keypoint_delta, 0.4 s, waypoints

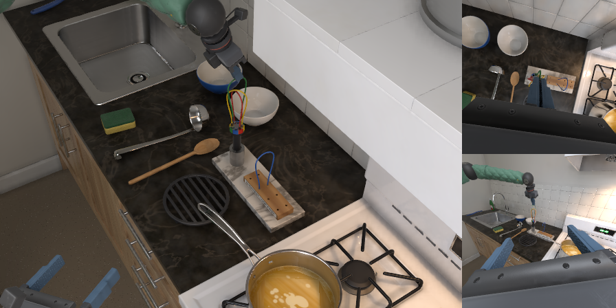R -244 791 521, 45 10 89, 87 -28 -41, 110. L 9 871 1141, 33 92 21, 53 0 -85, 2. Camera 1192, 0 71 70, 100 1 0

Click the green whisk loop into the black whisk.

R500500500 L500526500497501503502501496
